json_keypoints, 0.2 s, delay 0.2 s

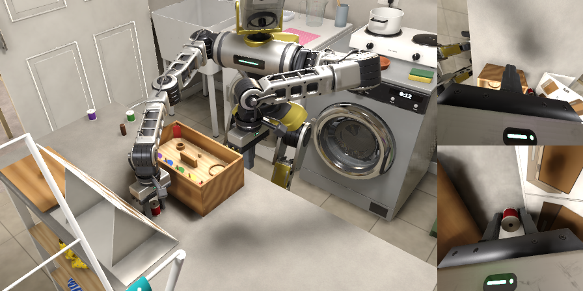R 601 -53 16, 0 0 -100, 98 -20 0, 41. L 473 197 202, 0 0 -100, 98 -20 0, 0. Base. Camera 1171 576 852, -67 -45 -59, -53 85 -5
{"right": {"points": [600.5, -53.0, 135.7, 570.9, -47.1, 15.6, 630.3, -59.2, 15.7]}, "left": {"points": [472.3, 196.8, 322.0, 482.7, 194.6, 202.0, 463.1, 198.7, 201.9]}, "base": [0.0, 0.0, 0.000]}

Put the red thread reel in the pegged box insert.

{"right": {"points": [601.4, -53.0, 135.3, 574.7, -47.6, 15.2, 628.3, -58.5, 15.3]}}
